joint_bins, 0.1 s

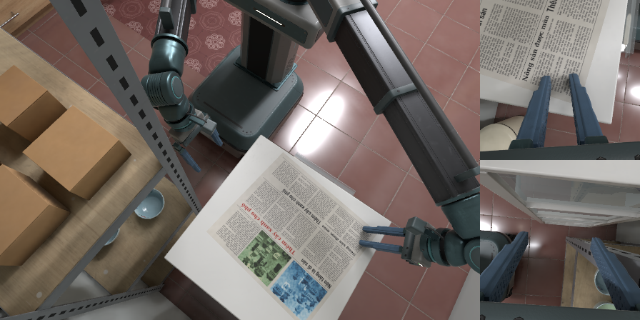R joints -33 108 110 19 -78 121, 570 256 310, 0 38 -93, 100 0 0, 80. L joints 56 186 186 26 -111 53, 513 688 330, 14 -52 -84, -97 -26 0, 23. Torso joints 607. Camera 756 479 1049, -29 -19 -94, -59 81 2

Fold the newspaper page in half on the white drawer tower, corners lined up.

128 128 128 128 128 128 255 128 127 127 127 129 129 73 128
